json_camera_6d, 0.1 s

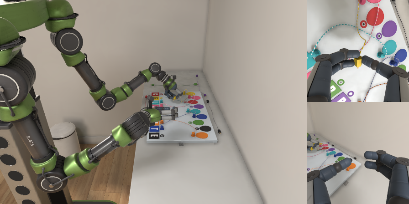R 85 33 963, 84 -19 51, 54 17 -82, 25, tips 0 -22 129, 12 21 130, -12 21 131. L 143 -24 1421, 37 72 58, 76 12 -63, 6, tips 0 15 129, 12 -4 130, -12 -13 130. Base. Camera 1629, -3 -87 -50
{"right": {"position": [0.085, 0.033, 0.963], "rotation": [-0.065, -0.968, -0.244, 0.540, 0.172, -0.824], "gripper": 0.025, "thumb": [0.000, -0.022, 0.129], "index": [0.012, 0.021, 0.130], "middle": [-0.012, 0.021, 0.131]}, "left": {"position": [0.143, -0.024, 1.421], "rotation": [0.527, -0.681, 0.509, 0.764, 0.118, -0.634], "gripper": 0.006, "thumb": [0.000, 0.015, 0.129], "index": [0.012, -0.004, 0.130], "middle": [-0.012, -0.013, 0.130]}, "base": [0.000, 0.000, 0.000]}

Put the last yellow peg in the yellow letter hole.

{"right": {"position": [0.085, 0.033, 0.963], "rotation": [-0.065, -0.968, -0.244, 0.539, 0.172, -0.824], "gripper": 0.025, "thumb": [0.000, -0.022, 0.129], "index": [0.012, 0.021, 0.130], "middle": [-0.012, 0.020, 0.131]}, "left": {"position": [0.134, -0.046, 1.445], "rotation": [0.584, -0.747, 0.318, 0.631, 0.171, -0.757], "gripper": 0.000, "thumb": [0.000, 0.011, 0.127], "index": [0.012, -0.002, 0.129], "middle": [-0.012, -0.010, 0.129]}, "base": [0.000, 0.000, 0.000]}
